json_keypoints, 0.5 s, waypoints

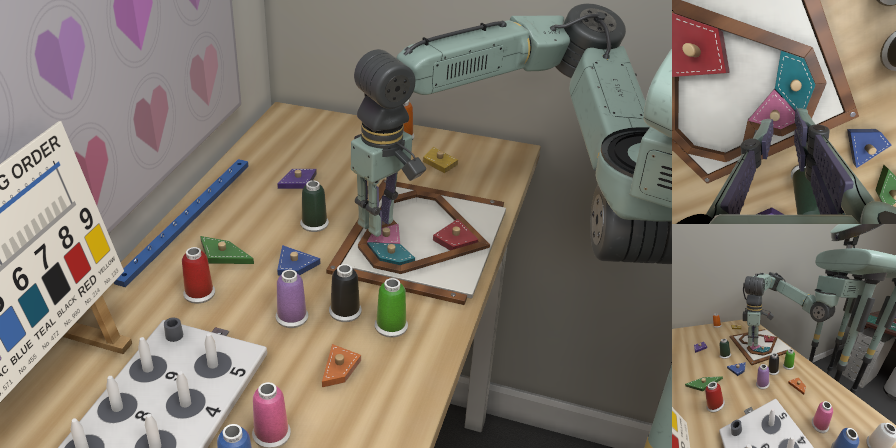R 619 22 60, 3 0 -100, 26 97 1, 25. Base. Camera 41 964 829, 47 -67 -58, -83 -56 -2
{"arm": {"points": [615.5, 21.6, 180.4, 612.9, -0.3, 60.3, 624.6, 43.5, 60.6]}, "base": [0.0, 0.0, 0.000]}

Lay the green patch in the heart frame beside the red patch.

{"arm": {"points": [656.4, 88.3, 180.5, 694.1, 83.4, 64.5, 721.0, 116.1, 80.7]}, "base": [-0.6, 0.0, 0.000]}
